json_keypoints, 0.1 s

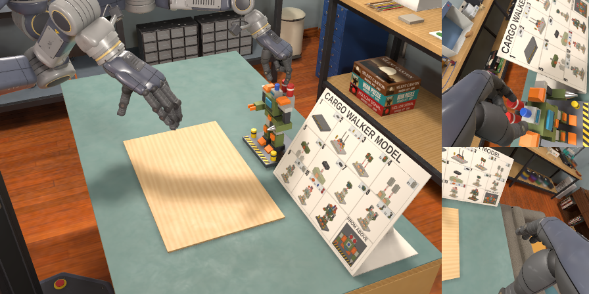R 485 -59 410, 0 0 -100, 100 0 0, 96, tips 15 -12 123, 21 106 124, 4 106 125, -13 107 122, -28 104 102. L 671 450 255, 3 3 -100, -96 27 -3, 19, tips 15 -27 125, 14 -79 125, 6 -43 75, -10 -40 66, -21 -39 60. Base. Camera 827 -809 914, -20 78 -59, 97 25 -1
{"right": {"points": [485.7, -58.8, 530.3, 427.2, -59.3, 410.5, 543.2, -59.2, 410.0], "thumb": [14.9, -12.0, 123.1], "index": [21.1, 105.6, 124.2], "middle": [3.9, 106.3, 125.3], "ring": [-12.6, 106.7, 121.6], "little": [-28.1, 104.4, 102.2]}, "left": {"points": [666.9, 446.5, 375.0, 652.3, 455.0, 254.6, 689.6, 444.5, 255.6], "thumb": [15.0, -27.4, 124.6], "index": [13.6, -79.0, 125.4], "middle": [5.9, -43.4, 74.7], "ring": [-10.1, -40.1, 66.2], "little": [-21.4, -39.1, 59.7]}, "base": [0.0, 0.0, 0.000]}

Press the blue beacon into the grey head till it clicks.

{"right": {"points": [483.4, -61.1, 530.9, 425.1, -61.4, 411.1, 541.1, -61.4, 410.7]}, "left": {"points": [662.9, 433.0, 375.9, 655.6, 453.8, 256.6, 687.3, 440.1, 257.3], "thumb": [15.1, -26.7, 124.6], "index": [14.7, -68.0, 125.4], "middle": [5.8, -43.3, 74.7], "ring": [-10.1, -40.2, 66.0], "little": [-21.0, -39.8, 59.8]}, "base": [-0.1, -0.1, 0.000]}
